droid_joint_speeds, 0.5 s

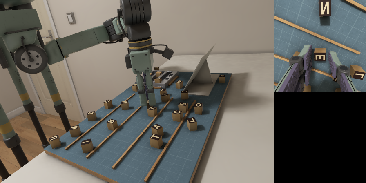R joints -49 96 79 106 -99 -99 109, 703 -36 56, 0 0 -100, -23 97 0, 30. Torso joints 582. Base. Camera 893 -506 295, -40 83 -39, 92 36 -16

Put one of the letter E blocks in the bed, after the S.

[0.00, 0.00, 0.00, 0.00, 0.00, 0.00, 0.00, 0.89, 0.000, 0.000, 0.000, 0.000]
